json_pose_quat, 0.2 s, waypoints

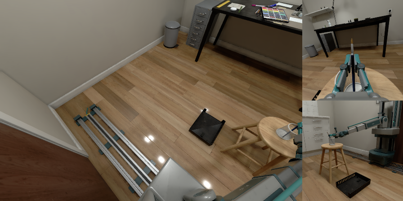R 846 -291 578, 98 22 2, 22 -97 -11, 8. Base. Camera 9 218 1268, 43 38 -82, 66 -75 0
{"arm": {"position": [0.846, -0.291, 0.578], "rotation": [0.117, -0.700, -0.036, -0.703], "gripper": 0.008}, "base": [0.000, 0.000, 0.000]}

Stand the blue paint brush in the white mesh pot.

{"arm": {"position": [0.846, -0.291, 0.577], "rotation": [0.118, -0.701, -0.036, -0.703], "gripper": 0.035}}
